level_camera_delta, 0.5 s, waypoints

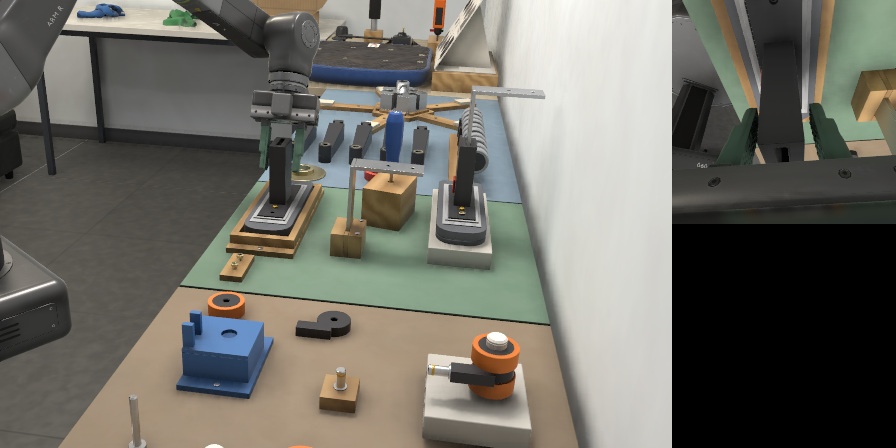R -82 399 1177, -7 90 -43, 99 1 -15, 45. Base. Camera 1267, 1 40 92, 100 -3 0

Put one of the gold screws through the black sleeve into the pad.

R502464515502500500505 B500500500
